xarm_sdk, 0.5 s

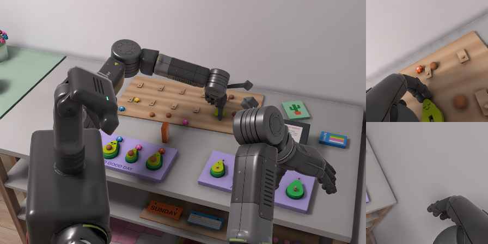R 519 -176 328, 0 0 -100, 100 0 0, 96, tips 15 -12 123, 21 106 124, 4 106 125, -13 107 122, -28 104 102. L 546 488 24, -1 0 -100, -25 -97 0, 62, tips 15 -8 125, 24 -85 125, 6 -85 125, -10 -40 66, -22 -39 60. Base. Camera 173 -760 1034, 14 76 -63, 98 -21 -3
right.set_servo_cartesian([519.1, -176.1, 327.8, -179.9, 0.1, 90.0])
right.set_gripper_position(850)
right.move_thumb(14.9, -12.0, 123.1)
right.move_index(21.1, 105.6, 124.2)
right.move_middle(3.9, 106.3, 125.3)
right.move_ring(-12.5, 106.7, 121.6)
right.move_little(-28.2, 104.4, 102.2)
left.set_servo_cartesian([545.9, 487.9, 24.3, 179.8, 0.3, -14.2])
left.set_gripper_position(547)
left.move_thumb(15.0, -8.3, 124.6)
left.move_index(23.8, -85.2, 125.4)
left.move_middle(6.3, -84.8, 125.3)
left.move_ring(-9.8, -40.3, 65.9)
left.move_little(-21.6, -38.6, 60.0)
base.move(0.0, 0.0, 0.0)

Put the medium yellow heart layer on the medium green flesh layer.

right.set_servo_cartesian([519.0, -175.9, 327.9, -179.9, 0.0, 90.0])
left.set_servo_cartesian([545.5, 487.9, 24.6, 179.7, 0.3, -14.3])
left.set_gripper_position(436)
left.move_thumb(15.1, -14.5, 124.6)
left.move_index(23.8, -77.7, 125.4)
left.move_middle(6.3, -77.3, 125.3)
left.move_ring(-10.6, -40.0, 66.1)
left.move_little(-21.4, -38.6, 60.1)
